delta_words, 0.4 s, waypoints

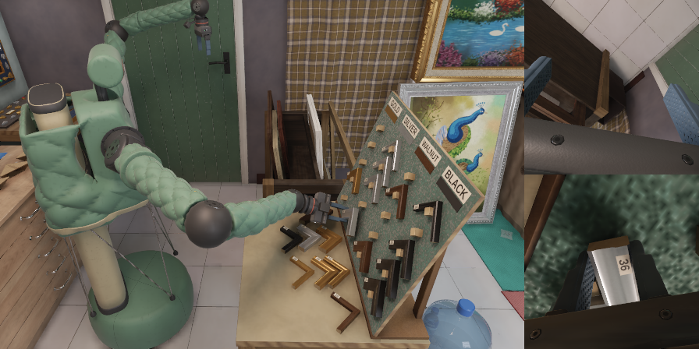R 302 859 1067, 95 30 -1, 22 -67 71, 35. L -302 449 1905, 0 100 0, -47 0 88, 110. Base. Camera 1689, 0 54 84, 100 1 0

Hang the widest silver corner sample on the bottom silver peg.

R right 13 down 10 tipaway 0 close 35 L right 0 tipaway 0 B500500500
